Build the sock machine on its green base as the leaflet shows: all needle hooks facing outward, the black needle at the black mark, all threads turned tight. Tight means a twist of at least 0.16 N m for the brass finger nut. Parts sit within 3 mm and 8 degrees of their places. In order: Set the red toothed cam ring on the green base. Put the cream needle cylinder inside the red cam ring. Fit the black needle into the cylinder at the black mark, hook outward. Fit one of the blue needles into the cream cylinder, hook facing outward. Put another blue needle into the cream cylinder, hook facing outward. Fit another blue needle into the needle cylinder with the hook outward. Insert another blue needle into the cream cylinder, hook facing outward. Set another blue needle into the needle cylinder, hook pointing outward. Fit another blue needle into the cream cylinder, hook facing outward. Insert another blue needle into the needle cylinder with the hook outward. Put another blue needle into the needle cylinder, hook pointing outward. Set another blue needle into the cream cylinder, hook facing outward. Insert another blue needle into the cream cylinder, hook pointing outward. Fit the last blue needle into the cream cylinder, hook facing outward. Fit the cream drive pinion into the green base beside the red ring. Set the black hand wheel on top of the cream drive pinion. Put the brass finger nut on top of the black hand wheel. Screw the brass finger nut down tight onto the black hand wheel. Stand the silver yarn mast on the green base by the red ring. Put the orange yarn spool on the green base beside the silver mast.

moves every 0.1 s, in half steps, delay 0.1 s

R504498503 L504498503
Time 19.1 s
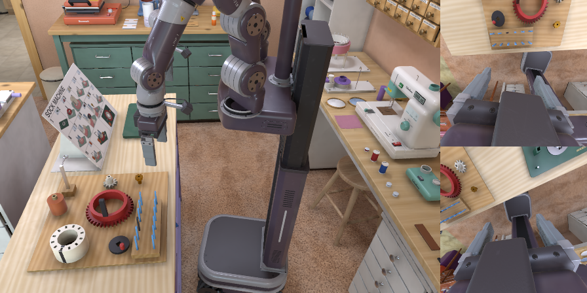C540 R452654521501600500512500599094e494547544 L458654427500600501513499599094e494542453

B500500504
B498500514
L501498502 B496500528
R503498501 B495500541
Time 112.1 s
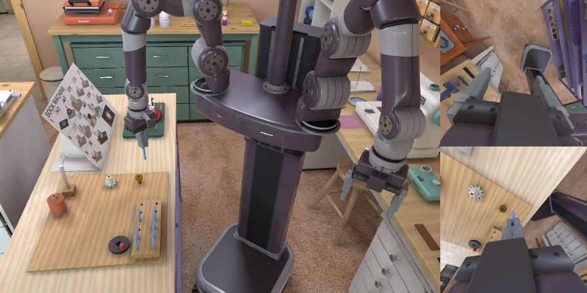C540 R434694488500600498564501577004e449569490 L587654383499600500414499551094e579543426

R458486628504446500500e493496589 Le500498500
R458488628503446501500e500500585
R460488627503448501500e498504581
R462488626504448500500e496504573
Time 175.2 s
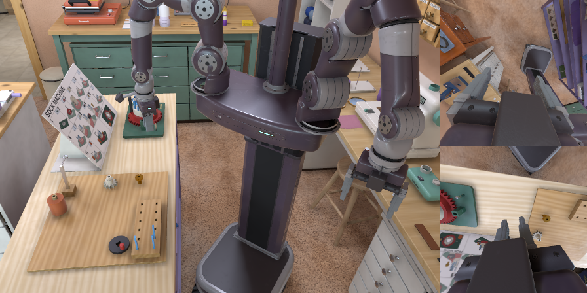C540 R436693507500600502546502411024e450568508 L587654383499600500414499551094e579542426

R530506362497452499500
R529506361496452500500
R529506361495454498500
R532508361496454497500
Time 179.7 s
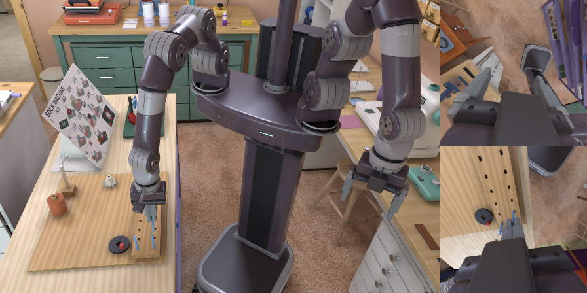C540 R453704414500600499600501509004e467588445 L588654382499600500414499551094e579542426

R475458622502520499500
R474462636503522501500
R475468638503524501500
R475472638503524501500
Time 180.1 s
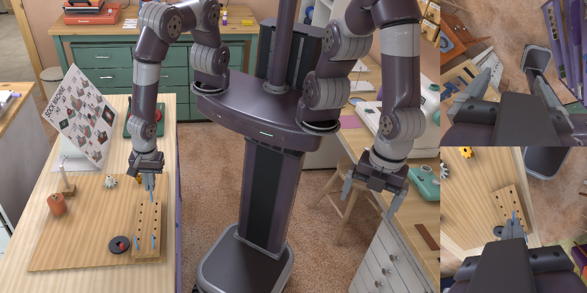C540 R449696439500600499600500495004e463576458 L587654383499600500414499551094e579542426

R473474639502524499500
R474474640502524499500
R474476640504522500500
R475478642504522500500
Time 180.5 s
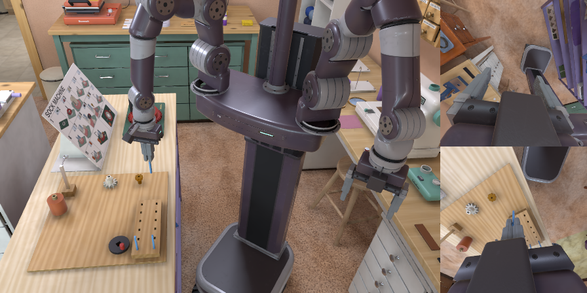C540 R443690467501600498598499478004e458567477 L587654382499600500414499551094e579542425

R475480642504524500500
R473478643503524501500e498484595
R474478640504522500500e503486592
R475480642504522500500e505488587
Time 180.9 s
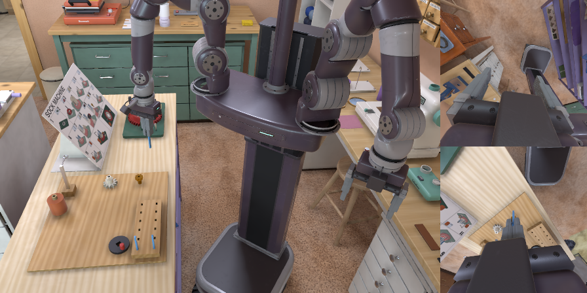C540 R438686496500600498593499462004e456562497 L587654383499600500414499551094e579542426

R474480645504524500500e505494582
R475482642504524500500
R475480642504524500500
R475480642504524498500
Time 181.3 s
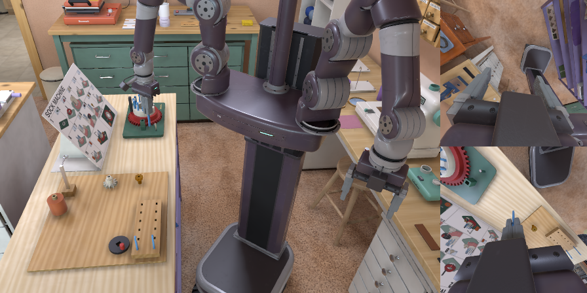C540 R433682524499600498585499447004e457561515 L587654383499600500414499551094e579542426

R475480642504524498500
R475482639504524498500
R474482640504524498500
R475488642504524500500
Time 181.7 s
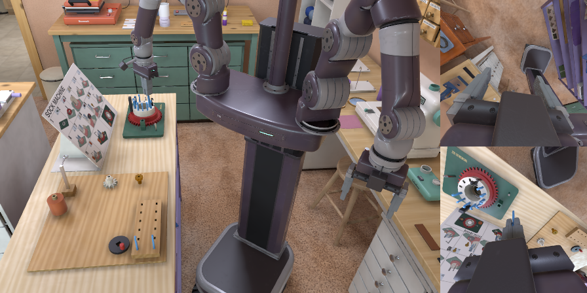C540 R427678553500600498574499433004e457563529 L587654383499600500414499551094e579542426

R475500639504522500500
R477528630504520500500
R481554614503520501500
R486574576503514501500
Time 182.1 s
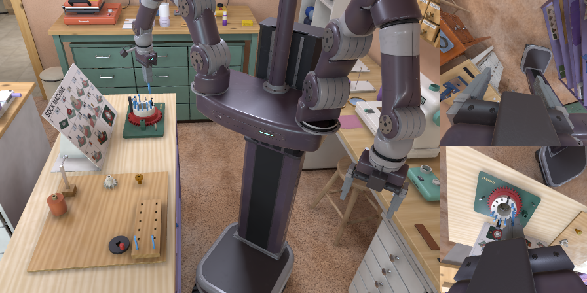C540 R422681581500600499563499422004e454571545 L587654383499600500414499551094e579542426

R493578539
R498560514503502501500
R501538502503502501500
R501516497
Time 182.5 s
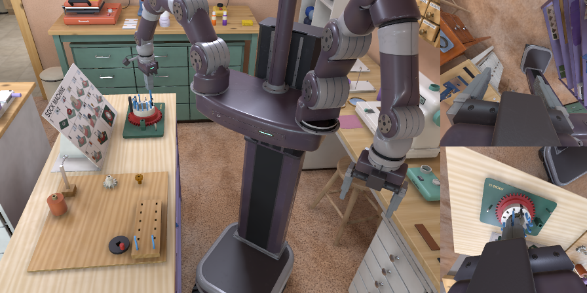C540 R421695589500600499559499419004e450585554 L587654383499600500414499551094e579542426

hold
hold
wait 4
R503498496
hold
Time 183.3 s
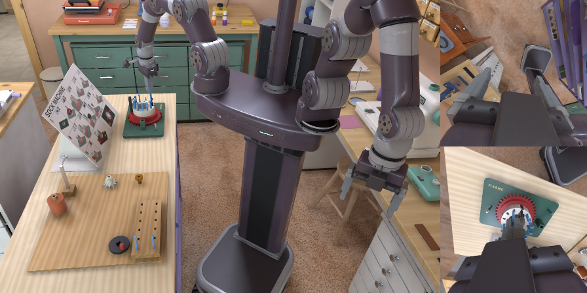C540 R421696589500600500559500419004e450587554 L587654383499600500414499551094e579542426

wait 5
R501500497
R501502497
R501504497
R499506498
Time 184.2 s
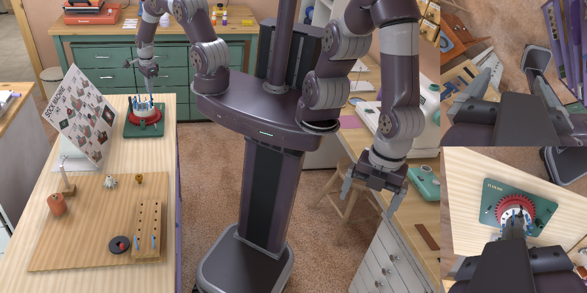C540 R421696589500600500559500419004e450587554 L587654383499600500414499551094e579542426

R499508498
R501508497
R502508499
R502512499
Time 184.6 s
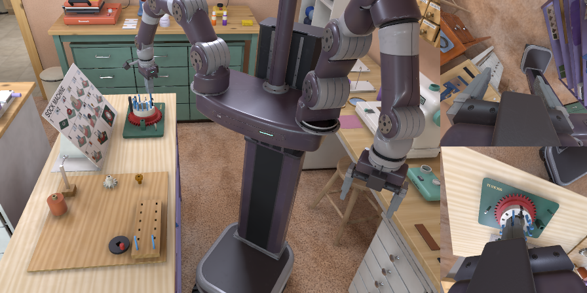C540 R421698589500600500559500419004e450588555 L587654383499600500414499551094e579542426

R502518499
R499520498
R499512498
R499506498
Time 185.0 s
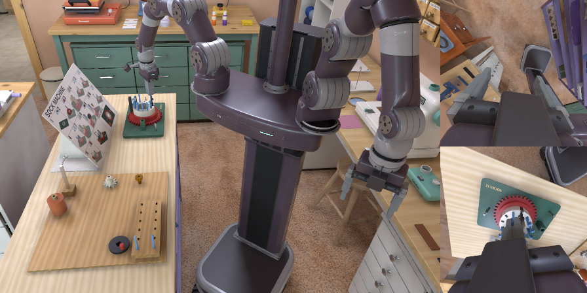C540 R421701589500600500559500419004e449590555 L587654383499600500414499551094e579542426

R501506497
R501508497
R501510497
R499510498
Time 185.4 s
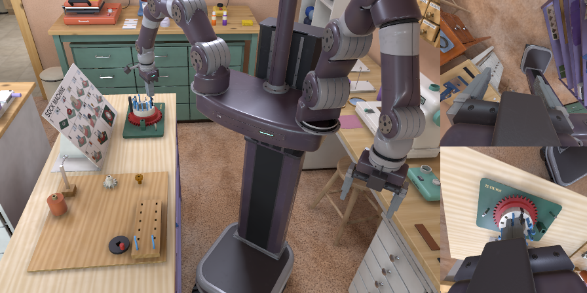C540 R421703589500600500559500419004e449592556 L587654383499600500414499551094e579542426

R499510498
R501508497
R501508497
R501510497
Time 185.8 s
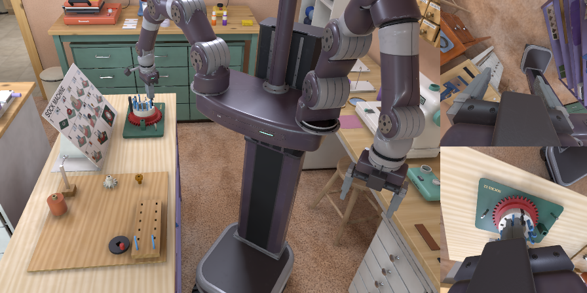C540 R421705589501600500559500419004e448593556 L587654383499600500414499551094e579542426

R501510497
R501508497
R501506497
hold
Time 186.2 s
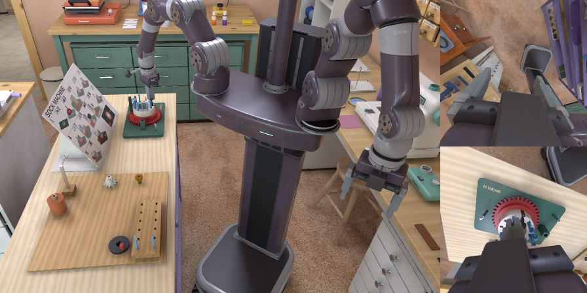C540 R421707589500600500559500419004e448595556 L587654383499600500414499551094e579542426

hold
hold
R500500500500500500500
hold
hold
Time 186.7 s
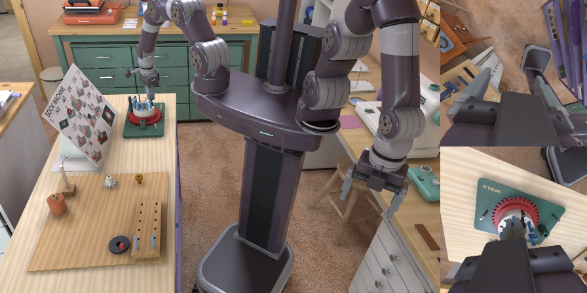C540 R421707589500600500559500419004e448595556 L587654383499600500414499551094e579542426

hold
R502498499
hold
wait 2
R499498498500500500510
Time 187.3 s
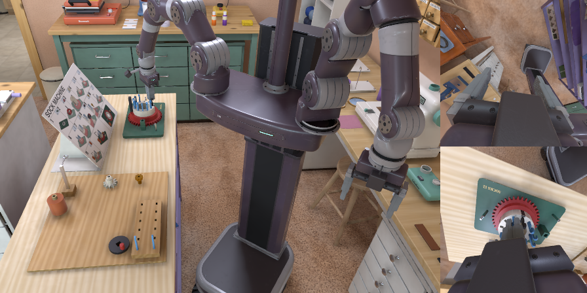C540 R421707589500600500559500419004e448595556 L587654383499600500414499551094e579542426

R499498498500500500506
hold
hold
hold
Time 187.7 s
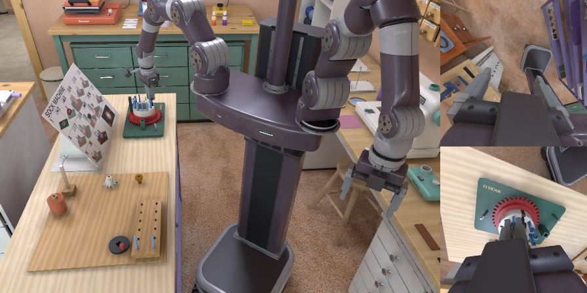C540 R421707589500600500559500419010e448595556 L587654383499600500414499551094e579542426

R502494499
R501488497
R501476497
R501462497
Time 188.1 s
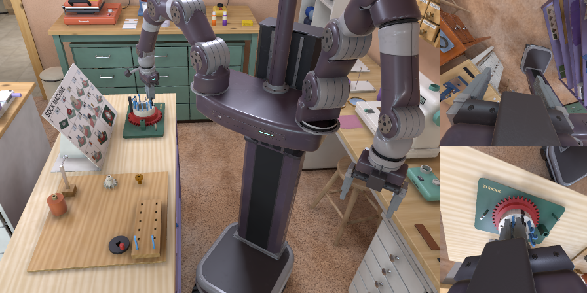C540 R421706589500600500559500419010e448594556 L587654383499600500414499551094e579542426

R504454480500498500500
R506456454500494500500
R510464417500488500500
R514474384497482499500
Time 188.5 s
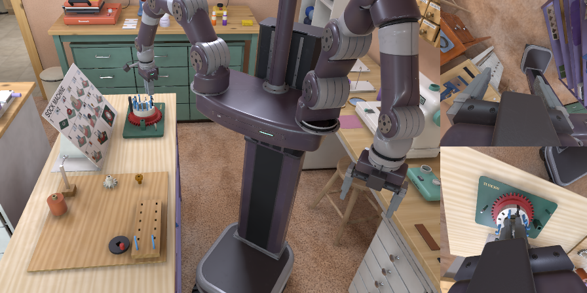C540 R421698584500600501560501420010e450586552 L587654383499600500414499551094e579542426

R516482365497478499500
R517488360498476501500
R518492357500476500500
R518496357497478499514
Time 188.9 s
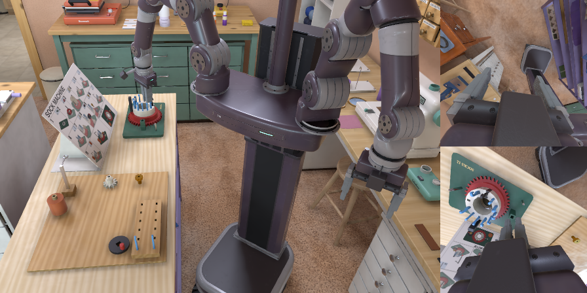C540 R424694558500600501571501430010e449575538 L587654383499600500414499551094e579542426

R518498357497478499500
R517498360497478499500
R517498358497476499500
R518500357497476499500
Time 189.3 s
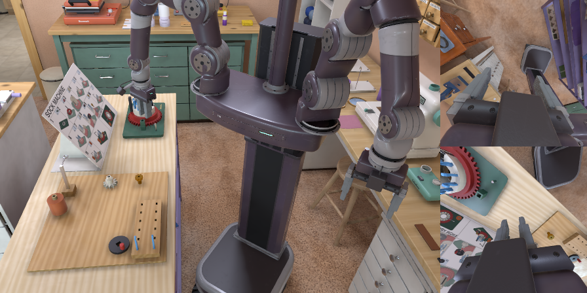C540 R428693529500600501582501443024e448570521 L587654383499600500414499551094e579542426

R518502357496476500500
R519502359496478500500
R519504359497478499500
R518504357497478499500
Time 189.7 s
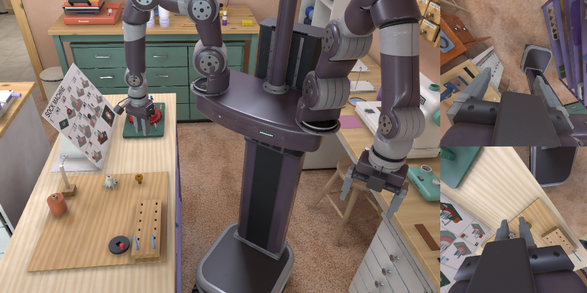C540 R431693500500600501590500457024e447569500 L587654383499600500414499551094e579542426

R518504357497478499500
R518504357496476500500
R520506356496476500500
R521506358497478499500
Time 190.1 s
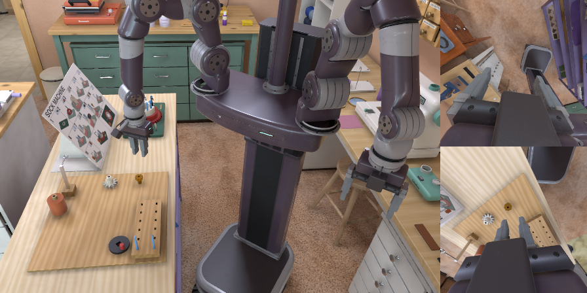C540 R434694470500600502596501473024e450570479 L587654382499600500414499551094e579542426

R519508359497478499500
R519508359495478498500
R519510359495478498500
R517512360497476499500
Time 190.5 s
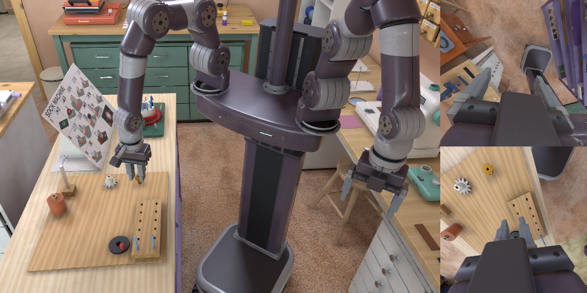C540 R438696441500600502599501488024e456575461 L587654382499600500414499552094e579542426

R518516361497476499500
R519522363497478499500
R516528387497482499500
R512534416496486500500
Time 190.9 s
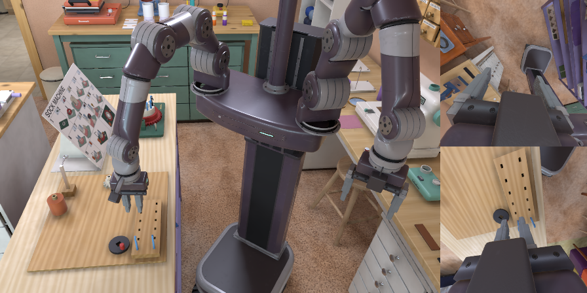C540 R441699412500600502600500505024e460586446 L587654382499600500414499552094e579542426

R506534450496492500500
R503532479
R501522497
hold
